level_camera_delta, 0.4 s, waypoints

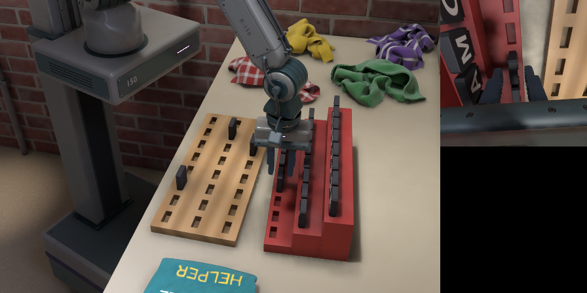R 112 744 876, 0 100 0, -98 0 19, 30. Base. Camera 821, -2 61 79, 100 3 0

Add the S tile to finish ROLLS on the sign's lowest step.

R486401496500500500500 B500500500
